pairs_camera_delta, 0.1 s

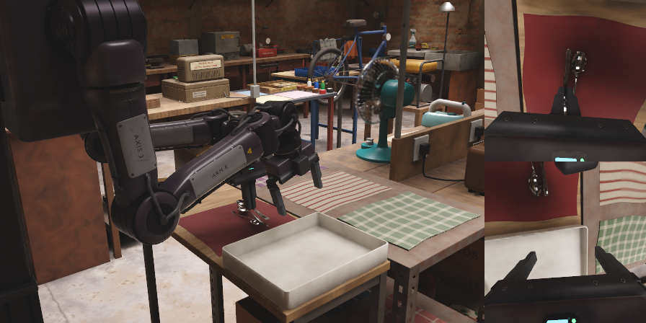R 135 80 1064, 28 84 46, 76 -49 44, 110. L 22 115 1233, 11 95 29, -81 26 -53, 4. Base. Camera 526, -3 -95 -30

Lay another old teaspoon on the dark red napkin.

R: position x=+0 y=+0 z=+0 | L: position x=+1 y=+3 z=+2 rotation rx=-0.4 ry=-0.1 rz=+0.4 grip=-4 | base forward=+0 left=+0 turn_left=+0.0
